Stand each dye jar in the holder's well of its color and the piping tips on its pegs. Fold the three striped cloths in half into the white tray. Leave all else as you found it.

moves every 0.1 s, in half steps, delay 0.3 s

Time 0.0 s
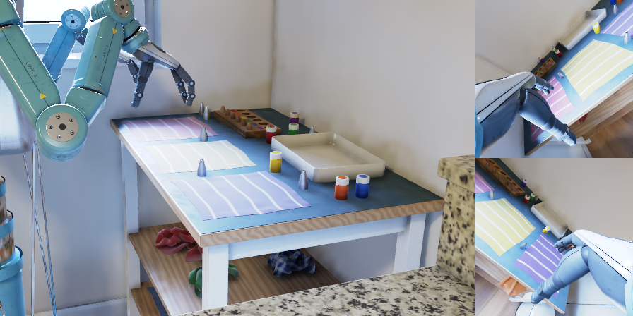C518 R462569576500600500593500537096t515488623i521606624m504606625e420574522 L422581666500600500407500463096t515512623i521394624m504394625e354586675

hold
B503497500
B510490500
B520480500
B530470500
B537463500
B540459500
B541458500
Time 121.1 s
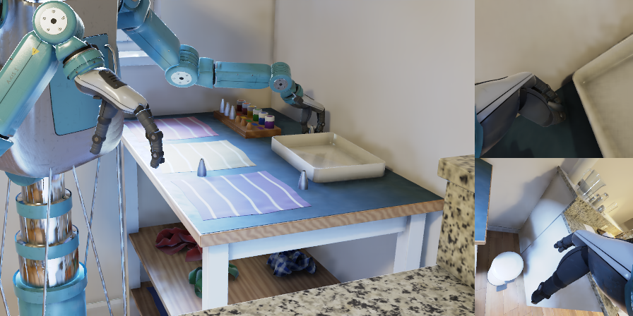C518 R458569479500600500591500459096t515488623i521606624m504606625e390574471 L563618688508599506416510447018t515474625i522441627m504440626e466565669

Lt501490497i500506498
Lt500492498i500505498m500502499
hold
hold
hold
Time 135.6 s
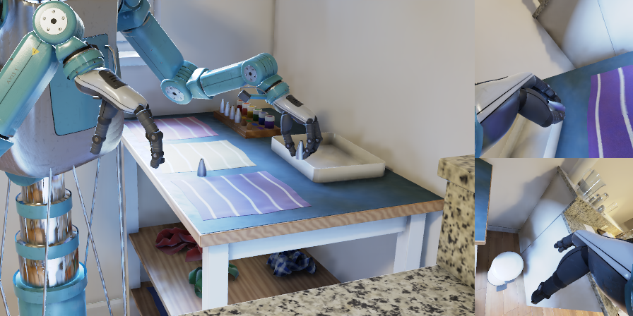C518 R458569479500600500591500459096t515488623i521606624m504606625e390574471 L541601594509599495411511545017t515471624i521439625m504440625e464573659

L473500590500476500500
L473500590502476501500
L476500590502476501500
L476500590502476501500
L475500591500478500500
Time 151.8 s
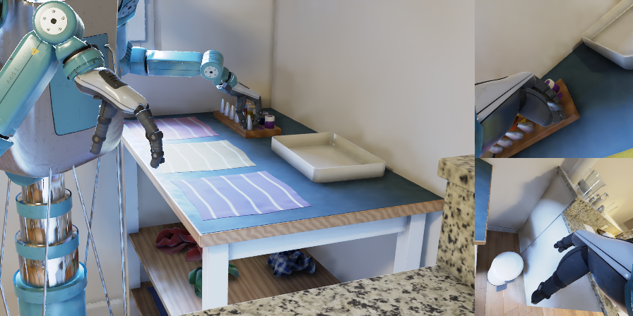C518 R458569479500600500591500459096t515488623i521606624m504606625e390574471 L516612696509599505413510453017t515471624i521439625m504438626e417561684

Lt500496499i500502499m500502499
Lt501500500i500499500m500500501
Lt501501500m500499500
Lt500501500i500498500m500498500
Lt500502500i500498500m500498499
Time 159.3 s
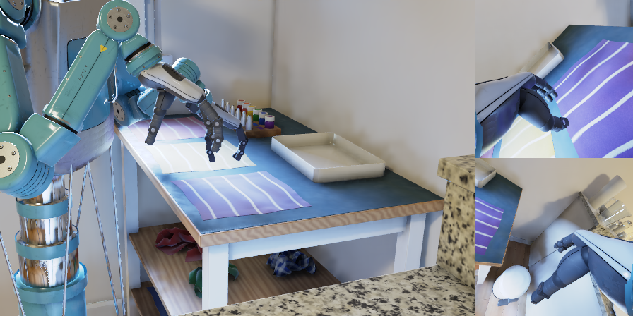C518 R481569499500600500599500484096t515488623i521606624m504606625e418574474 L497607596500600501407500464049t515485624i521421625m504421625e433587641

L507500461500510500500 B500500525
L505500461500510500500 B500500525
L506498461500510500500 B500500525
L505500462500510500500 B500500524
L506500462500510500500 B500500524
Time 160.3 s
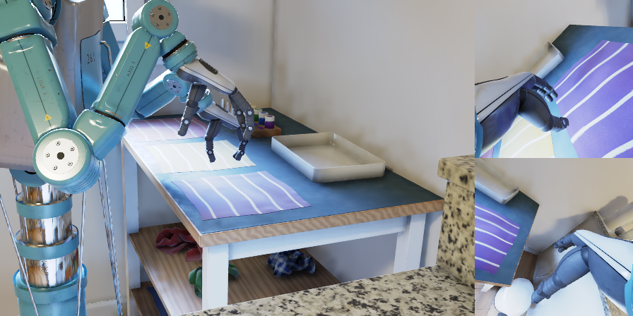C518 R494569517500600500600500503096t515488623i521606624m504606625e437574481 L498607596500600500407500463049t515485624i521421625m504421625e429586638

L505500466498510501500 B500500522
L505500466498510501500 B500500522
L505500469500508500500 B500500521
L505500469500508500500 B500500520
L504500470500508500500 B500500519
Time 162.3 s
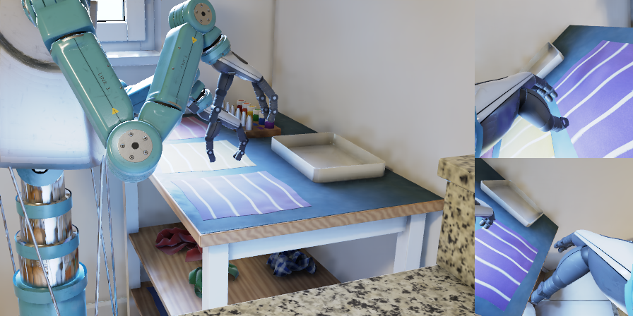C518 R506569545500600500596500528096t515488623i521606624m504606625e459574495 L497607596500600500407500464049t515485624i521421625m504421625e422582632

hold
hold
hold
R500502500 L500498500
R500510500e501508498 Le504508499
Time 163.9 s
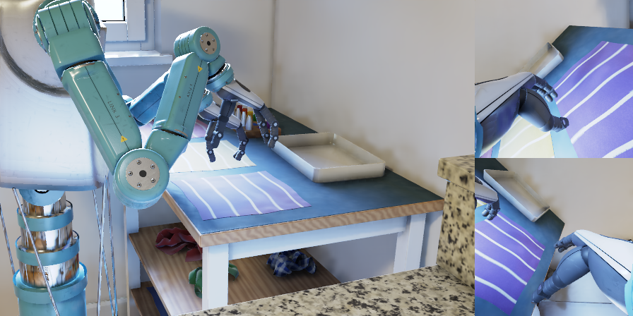C518 R507586546497600499596503529096t515488623i521606624m504606625e462590494 L498607596500600499407500464049t515485624i521421625m504421625e429596630

R502528501499500502500e502524501 L500502500e513518496
R502520501e502516501 Le510512497
R500510500
hold
hold
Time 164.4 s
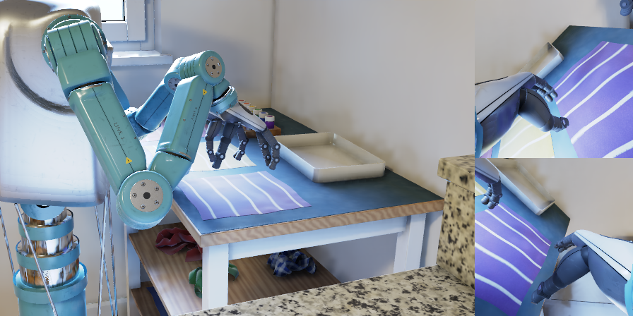C518 R508596546495600498596505529096t515488623i521606624m504606625e463597495 L498607596500600499407500464049t515485624i521421625m504421625e433601629

hold
hold
E496501
E477502
E446505
E411508
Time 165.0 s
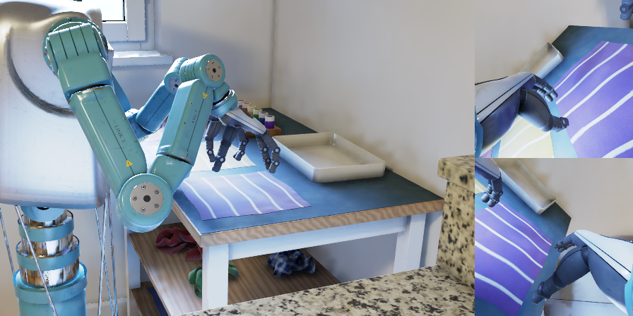C518 R508597546495600498596506529096t515488623i521606624m504606625e462598494 L498607596500600500407500464049t515485624i521421625m504421625e433601629

E383510
E366512
E362512
E373511
E397509
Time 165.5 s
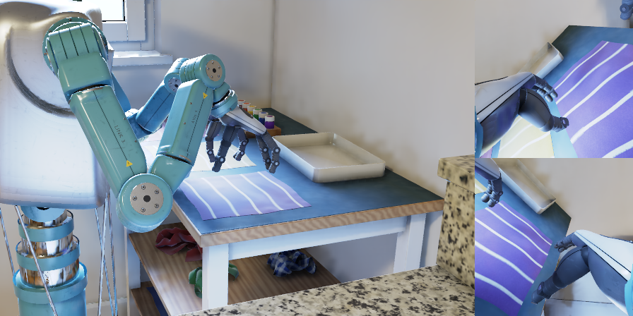C518 R508597546495600498596506529096t515488623i521606624m504606625e462598494 L497607596500600500407500464049t515485624i521421625m504421625e433601629

E431506
hold
hold
hold
hold
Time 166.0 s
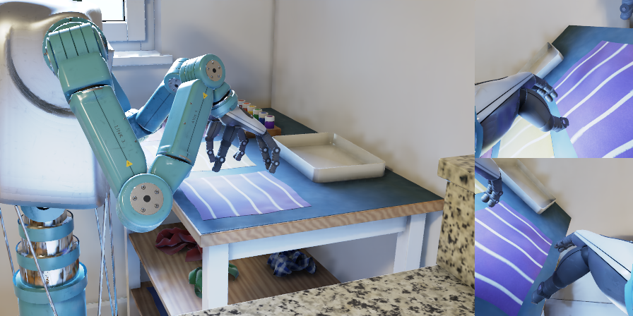C518 R508597546495600498596506529096t515488623i521606624m504606625e462598494 L498607596500600500407500464049t515485624i521421625m504421625e433601629

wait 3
R502502501t500501500i500499500m500499500
R504506501t500502501i500498501m500497500e500492485 L500502500e507498511
R504510501500498500500t500505501i500497501m500498500e500490479 L500506500e509498517
R506512502t500505501i500495501m500498500e496490478 L500508500e507498517
R507516504502498499500i500497501e496492480 L499512502e504500516
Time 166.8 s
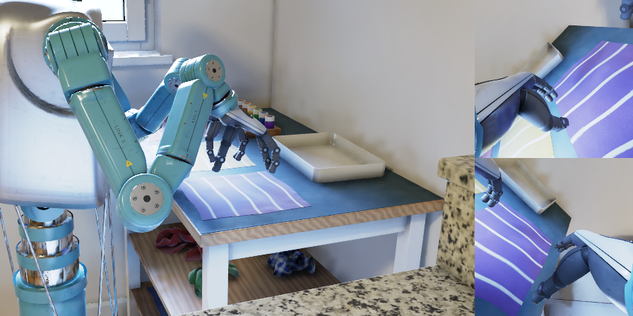C518 R508597546495600498596505529096t515489623i521605625m504606625e462597493 L497607596500600499407500464049t515485624i521421625m504421625e433601630

R507516504t500508502i500495501m500497500e493492481 L499512502e503500518
R507516504501498498500t500502500i500498500m500498500 L499514502e503500518
R507516504501496498500t500504500i500497500m500495500 L500514500e501500517
R508516502t500501499i500498499m500495500 L500516500e502500515
R508516502501498498500t500503499i500497499m500493500 L499516502e503500518
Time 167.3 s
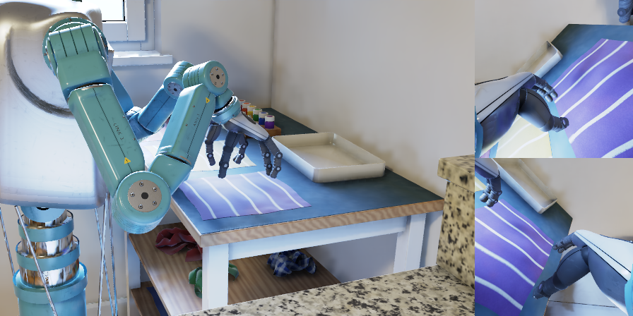C518 R509600547496600499595505530088t515497625i521598626m504602625e461595489 L497610596500600500407500464049t515485624i521421625m504421625e435601634

R507516504501498498500t500503500i500497500m500495500 L499516502e503500518
R507516504501498498500t500505500i500495500m500495500 L500514500e504498516
R508516502501498498500t500505500i500495500m500495500 L500514500e504498516
R510516503501498498500t500505500m500495500 L499512502e504498514
R507516504501498498500t500505500i500495500m500495500 L499510502e504498514
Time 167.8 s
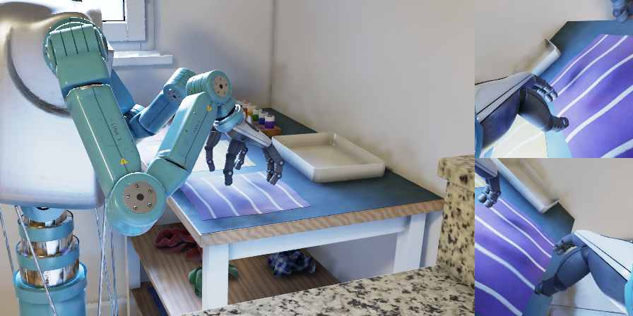C518 R511605548497600499595503532078t515501624i521594626m504594625e459596488 L497614596500600500407500464049t515485624i521421625m504421625e435601639

R507516504501498498500t500505500i500495500m500495500 L500510500e506496514
R507516504501498498500t500504500i500495500m500495500 L500508500e507494512
R508518502502498499500t500504500i500495500m500495500 L500506500e507494512
R508522502502498499500t500504500i500495500m500495500 L500506500e507494511
R506526502501498498500t500504500i500496500m500495500 L500506500e507494511
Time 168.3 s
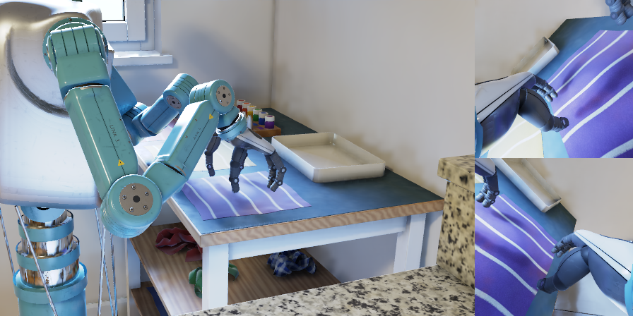C518 R514609549498600499594502534063t515508624i521586625m504587625e457597488 L497617596500600500407500464049t515485624i521421625m504421625e437600642

R503528503t500508500i500495500m500497500 L500506500e509494511
R502528501t500501500i500499500 L500504500e507494511
R500524500t500506500i500495500m500497500 L500504500e505496506
R500518500t500498500i500501500m500499500 L500504500
R500514500 L500506500
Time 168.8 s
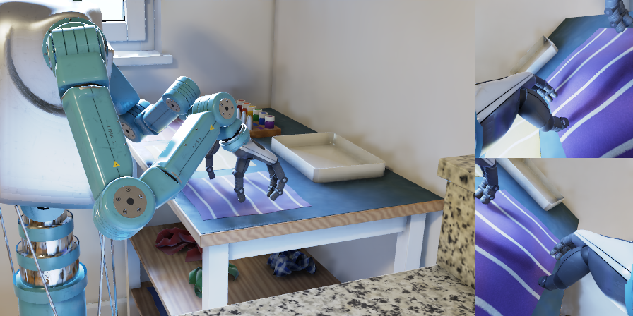C518 R515615550500600500593500536049t515516624i521579625m504580625e453598487 L497618596500600500407500464049t515485624i521421625m504421625e439599645

R500510500m500501500
hold
hold
Rm500502500 Lm500499500
Li500499500
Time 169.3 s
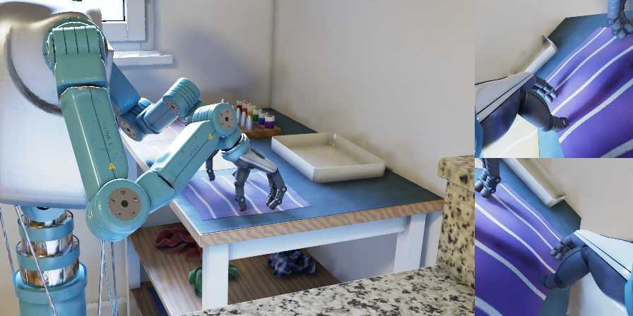C518 R515619550500600500593500536049t515515624i521579625m504578625e452598487 L497619596500600500407500464049t515485624i521421625m504421625e439598646

Lm499499501
Rt500498500
Rm499502501 L500502500502500501500
hold
Rt499498500 L499504502500500500500m500498501
Rm500502501
hold
Rt500504500i500497500m500499500 Lt500496500i500502500m500501500
Rt501514498i500491499m500496499 Lt500488499i500508499m500504499
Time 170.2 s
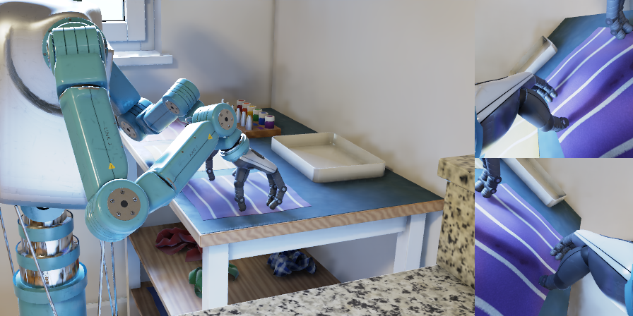C518 R515619550500600500593500536050t515514624i521579625m504579625e452598487 L497619596500600500407501464050t515485624i521421625m504421625e439598645

Rt502524496i500485498m500492499 Lt501480496i500513498m500507498
Rt502524495i500485497m500491498 Lt501481496i500512498m500509498
Rt501517496i500488498m500490499 Lt501484496i500511498m500509499
Rt500505499i500495499 L500500500t499512503i500494502m500499502
Rt499499501i500499500 Lt499512504i500494502m500497502
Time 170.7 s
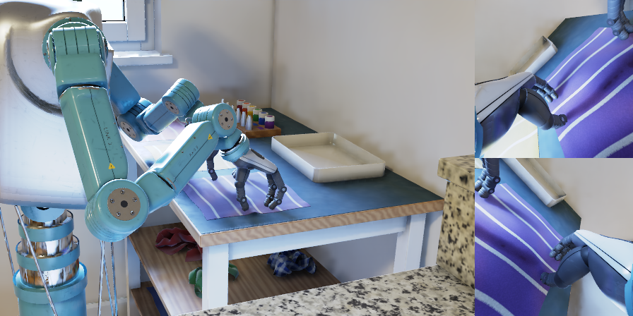C518 R515619550500600500593500536026t516530622i521568624m504575624e452598487 L497619596500600500407500464028t516471622i521431624m504425624e439598646

Rt499492503i500505502m500499501 Lt499513504i500494502m500499502
Rt499486503i500509502m500502501 Lt500505501i500497501m500499501
Rt499485503i500510502m500504501 Lt500504500i500497500
Li500497500
Ri500505501m500504501 Lt500503500
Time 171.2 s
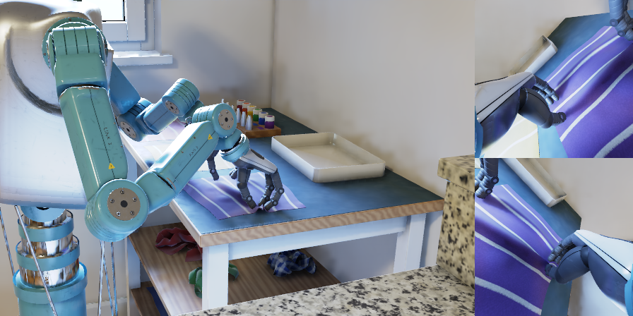C518 R515619550500600500593500536016t516535622i521563624m504568624e452598487 L497619596500600500407500464031t515475624i521430625m504429625e439598646

Rt500496501i500504501m500503501 Lm500498501
Rt500496501m500503501
Rt500502500i500499500m500501500 Lt500499500i500499500m500499500
Rt501511498i500494499m500497500 Lt501489498i500506499m500503499
Rt501518496i500489498m500495499 Lt502479495i500513497m500506498
Rt502519495i500488497m500494498 Lt502475493i499517496m500509498
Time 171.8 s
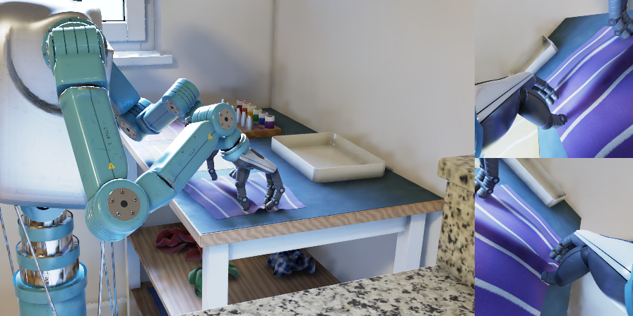C518 R515619550500600500593500536033t515523624i521571625m504571625e452598487 L497619596500600500407500464035t515479624i521428625m504429625e439598646

Rt502518494i500487496m500491498 Lt501481494i499513497m500508498
Rt501511497i500492498 Li500508498m500507499
Rt500509497i500493498m500494499 Lt500494498i500506498m500506499
Rt500509497i499493498m500495499 Lt498516506i501493503m500497503
Rt501511496i499490497m500494499 Lt499514506
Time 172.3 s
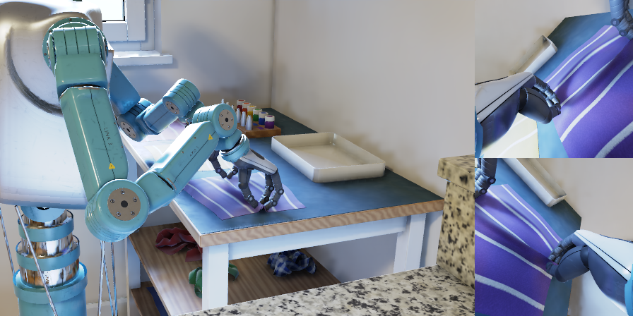C518 R515619549500600500593500536002t517543620i521558623m504563623e452598487 L497619596500600500407500464000t517454618i520444622m504439623e439599646

Rt501512495 Lt500504502i500499501m500499501
Rt501513495i500489497m501494499 Lt500501501i500501501m500502501
Ri500488496 Lt500500501
R500502500t501514494m500494498 Li500498501m500499501
Rm500493498 Lt501491498i500504499m500502499
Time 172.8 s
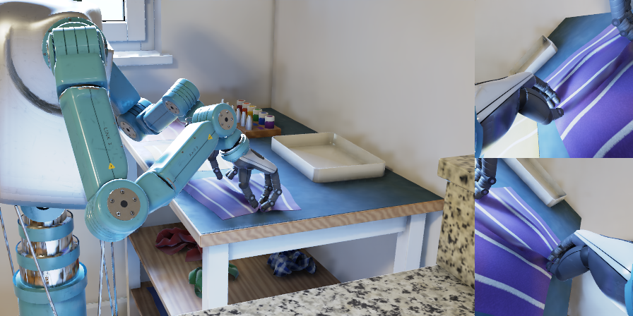C518 R515619550500600500593500536000t517544621i521558624m504560624e452598487 L497619596500600500407500464009t516464623i521440624m504439624e439598646

Rt500512495i499489496m500494498 Lt502481493i499510496m500506497
Rt500511496i499490497m500495499 Lt502482493i499511496
Rt500515494i499488495m500494498 Lt501484493i499510496m500506498
Rt501517493i499487495 Li500511496
Ri499486494m501493497 Lt500506504i501500502m500499503
Lt500506504m500500503
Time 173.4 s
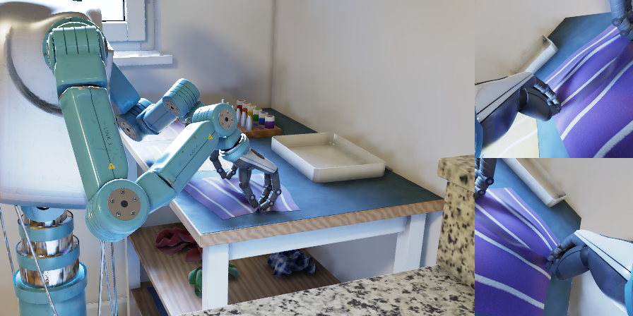C518 R515619550500600500593500536000t517543621i521557624m504558624e452598487 L497619596500600500407500464000t516454621i520445624m504445623e439598646

Rt501517492 Lt500503503i500502501m500502502
Lt500497501i500504501m500504501
Lt500496500i500505500m500505500
Lt500495500i500506499m500506500
Lt501493497i499507497m500504498
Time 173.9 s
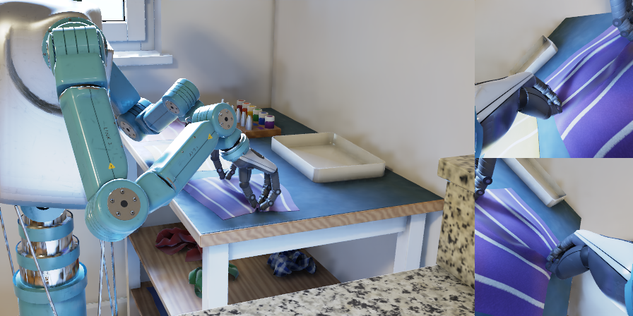C518 R515619550500600500593500536000t518544622i522557624m504558624e452598487 L497619596500600500407500464000t515458625i521446626m504447626e439598646

Lt502481493i498515494m501508496
Lt504471488i497520491m501510495
Lt504471487i498521490m501510495
hold
hold
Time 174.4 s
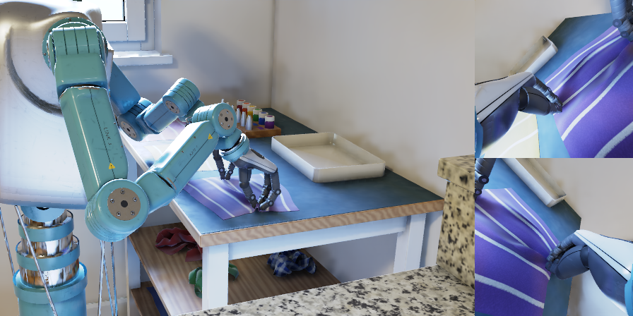C518 R515619550500600500593500536000t518544622i522557624m504557624e452598487 L497619596500600500407500464000t514455625i521449626m504452625e439598646

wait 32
L500500500
R500502500 L500496500t505478490i498518492m502506496
R500500500 L500490500t504493497i499507497m502500499
R500498500 L500488500t503501500i500503499m502498500
R500496500 L501490498t502509500i500496499m501493500
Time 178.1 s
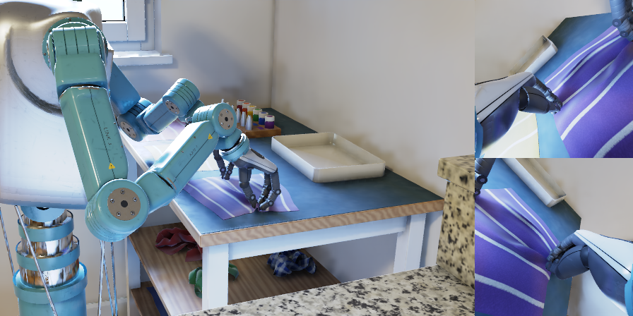C518 R515619550500600500593500536000t518544622i522557624m504557624e452598487 L497619596500600500407500464000t513452624i521449626m502453625e439598645

R500496500 L501492498t501504500i500500499m500496500
R500496500 L501494498t501508500i500492501m500492501
R500496500 L501496498t501503500i500498500m500497501
R502494501 L501496498t500507500i500493500m500493500
R500494500 L501496498t500502500i499499499m500498500e511492505
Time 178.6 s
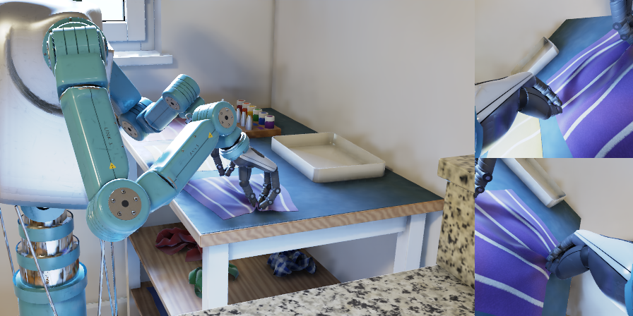C518 R515618550500600500593500536000t518544622i522557624m504557624e452598487 L497616596500600500407500464000t515460624i522446626m504446625e440598645

R500496500 L501498496t500507500i500494500m500494500e511490505
R500496500 L502498499t500502500i500498500m500498500
R500496500i498485494 L501498498t500507500i500493500m500493500
R500496500 L501498498t500502500i500498500m500498500e509494505
R500494500 L501498496t500507500i500493500m500493500e511492505
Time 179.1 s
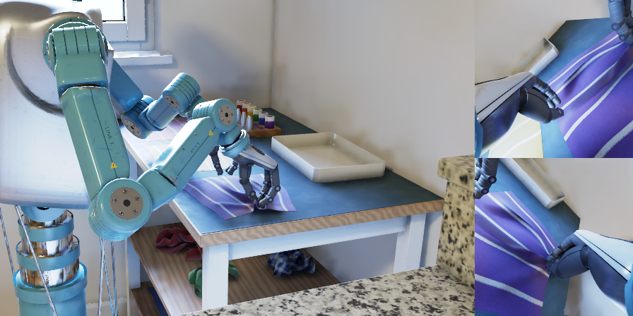C518 R515617550500600500593500536000t518544622i522557624m504556624e453598487 L498615595500600500407500464013t515467624i521439625m504439625e441596645

R500494500 Lt500502500i500498500m500498500
R500494500t501518492m500495498 L501498498t500507500i500493500m500493500
R500496500 L501498498t500502500i500499500m500499500
R500496500 L501498498t500507500i500494500m500494500
R500496500m500494498 L501498498t500502500i500498500m500498500e508494502
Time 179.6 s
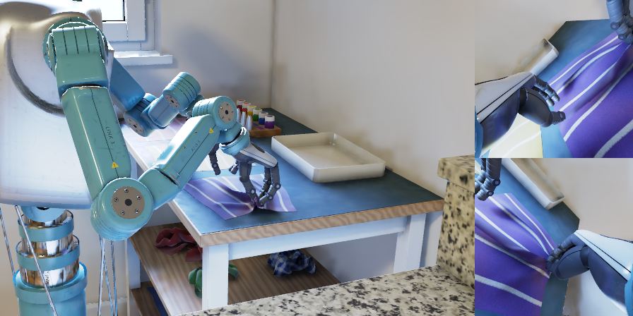C518 R515615550500600500593500536000t517544622i521557625m504556624e454598487 L498615595500600500407500464026t515473624i521433625m504433625e443595646

R500496500i499484494 L501498498t500507500i500493500m500493500e509492505
Lt501511500i500490500m500490500
Ri499484493m501494497 L501500498t501511500i500489500m500489500
R500500500t501519491i499484493
hold
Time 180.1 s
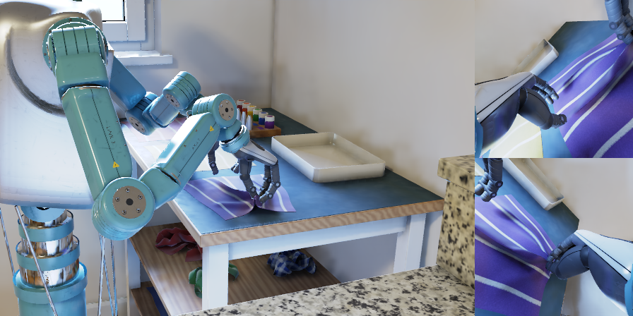C518 R515614550500600500593500536000t517544622i521557625m504555624e454597487 L498614594500600500407500464043t515482624i521424626m504424625e444594646

hold
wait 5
L501504498
L501508498
L501514496
L501516496
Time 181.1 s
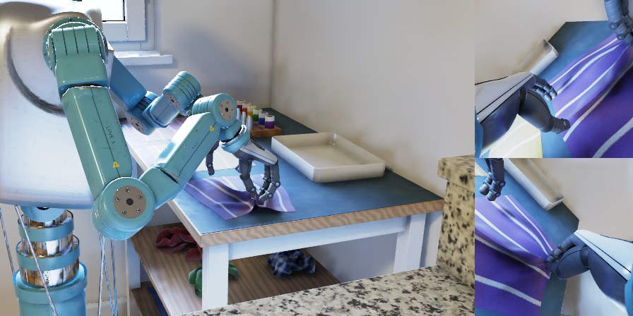C518 R515614550500600500593500536000t517544622i521557625m504555624e454597487 L498615594500600500407500464058t515489624i521417625m504417625e444594646

L501514496
L501512498
L500510500
L500508500
hold
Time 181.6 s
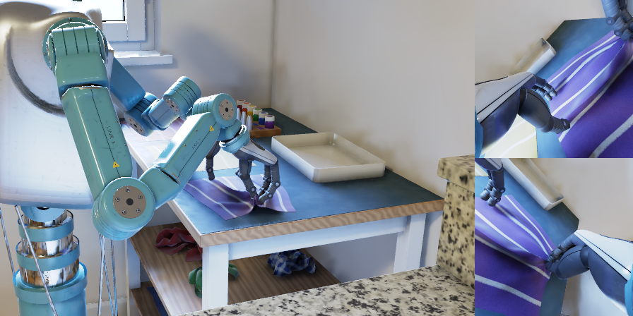C518 R515614550500600500593500536000t517544622i521557625m504555624e454597487 L498618593500600500407500464058t515489624i521417625m504417625e443595646

hold
Lm501500500
hold
Lt499500500
hold
Lm500499501
Lt500497500i500502500m500501500
Lt500490500i500506500m500503500
Lt501483498i499511499m500505499
Lt501483498i499510499m500506499
Lt501483497i500511498m500508499
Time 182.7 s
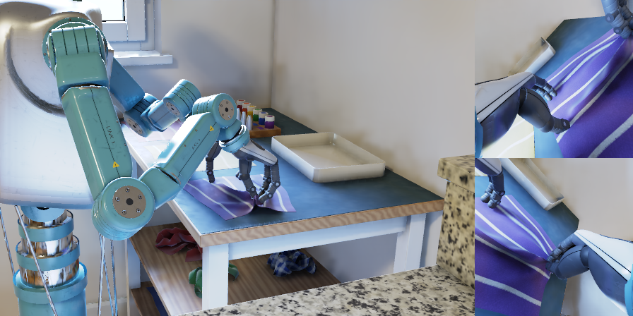C518 R515614550500600500593500536000t517544622i521557625m504555624e454597487 L498619593501600500407501464056t515489624i521418625m504417625e443595646

Lt500492499i500506499m500507500
Lt500496500i500503500m500504501
Lt499505501i500497501m500500501
Lt499511502i500493502m500496501
Lt499512501i500493501
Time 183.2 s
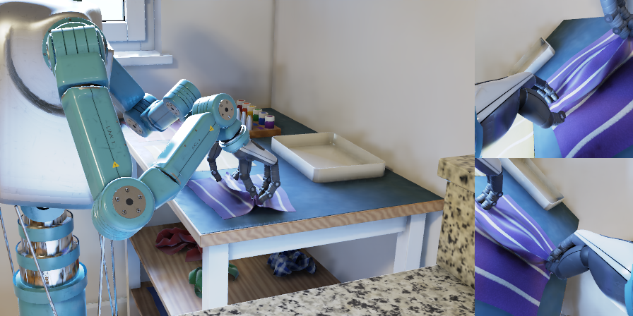C518 R515614550500600500593500536000t517544622i521557625m504555624e454597487 L498619593500600500407500464027t516470622i521431624m504427624e443595646

Lt499509501m500495501
Li500494500
Lt500502500i501495500m500496501
Li501495500m500496501
Lt500499500i501499500m500498501
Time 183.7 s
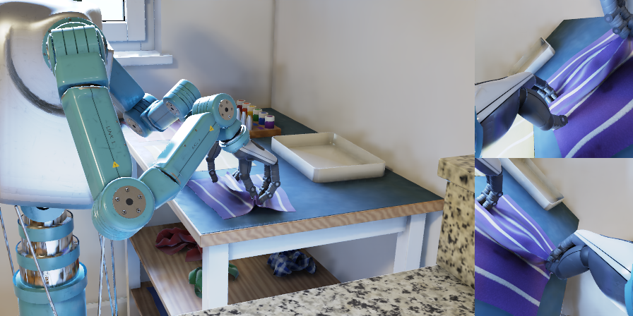C518 R515614550500600500593500536000t517544622i521557625m504555624e454597487 L498619593500600500407500464042t515483624i521426625m504425625e443595646

Lt500495500i500502500m500500501
Lt500490499i499507500m500502500
Lt501484497i499510499m500504499
L499504502t502479495i499515497m500508498
Lt501486497i500511498
